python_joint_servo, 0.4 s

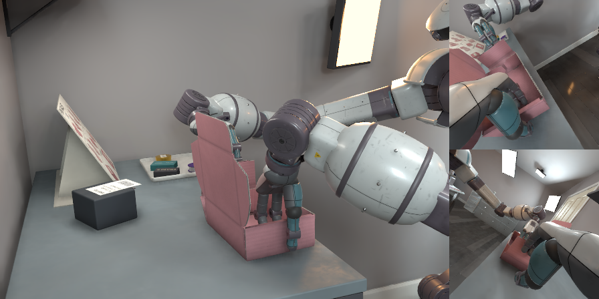R joints 104 33 -53 77 126 -77 -63, 801 -40 955, -9 49 -87, -16 85 50, 52, tips 22 22 153, 30 94 154, 6 95 154. L joints 96 47 -42 95 90 -93 -40, 755 256 887, -2 14 -99, -18 97 14, 47, tips 22 -23 153, 30 -89 154, 5 -93 154. Torso joints 290. Base. Camera 1027 1145 1283, -18 -96 -22, -98 19 -5
right.servo_j([1.818, 0.583, -0.927, 1.346, 2.195, -1.352, -1.105])
right.gripper.move(0.052)
right.move_thumb(0.022, 0.022, 0.153)
right.move_index(0.030, 0.094, 0.154)
right.move_middle(0.006, 0.095, 0.154)
left.servo_j([1.670, 0.825, -0.740, 1.654, 1.575, -1.619, -0.699])
left.gripper.move(0.047)
left.move_thumb(0.022, -0.023, 0.153)
left.move_index(0.030, -0.089, 0.154)
left.move_middle(0.005, -0.093, 0.154)
torso.move(0.290)
base.move(0.000, 0.000, 0.000)

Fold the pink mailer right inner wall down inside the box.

right.servo_j([1.833, 0.541, -0.945, 1.382, 2.167, -1.290, -1.044])
right.move_middle(0.006, 0.094, 0.154)
left.servo_j([1.664, 0.812, -0.755, 1.646, 1.558, -1.614, -0.698])
left.gripper.move(0.051)
left.move_thumb(0.021, -0.023, 0.153)
left.move_index(0.030, -0.097, 0.155)
left.move_middle(0.006, -0.094, 0.155)
torso.move(0.289)
